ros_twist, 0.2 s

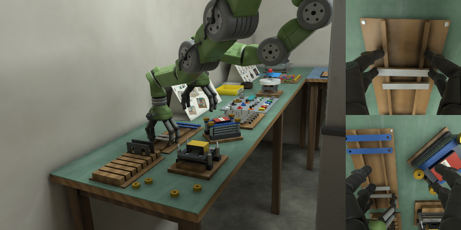R 432 -218 130, 0 0 -100, -100 0 0, 106, tips 18 -61 147, 18 61 147, -18 61 147, -18 -61 147. L 526 -61 24, 0 0 -100, 100 0 0, 66, tips 18 42 147, 18 -40 147, -18 -53 147, -18 53 147. Base. Camera -119 898 464, 50 -82 -28, -86 -50 -7

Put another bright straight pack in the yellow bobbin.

right_twist: {linear: {x: 0.000, y: 0.000, z: 0.000}, angular: {x: 0.00, y: 0.00, z: 0.00}}
right_gripper: {position: 0.106}
right_thumb: {thumb_x: 0.000, thumb_y: 0.000, thumb_z: 0.000}
right_index: {index_x: 0.000, index_y: 0.000, index_z: 0.000}
right_middle: {middle_x: 0.000, middle_y: 0.000, middle_z: 0.000}
right_ring: {ring_x: 0.000, ring_y: 0.000, ring_z: 0.000}
left_twist: {linear: {x: 0.000, y: 0.001, z: 0.021}, angular: {x: 0.00, y: 0.00, z: 0.00}}
left_gripper: {position: 0.086}
left_thumb: {thumb_x: 0.000, thumb_y: 0.134, thumb_z: 0.005}
left_index: {index_x: 0.000, index_y: -0.208, index_z: 0.023}
left_middle: {middle_x: 0.000, middle_y: -0.194, middle_z: 0.028}
left_ring: {ring_x: 0.000, ring_y: 0.194, ring_z: 0.028}
cmd_vel: {linear: {x: 0.000, y: 0.000}, angular: {z: 0.00}}
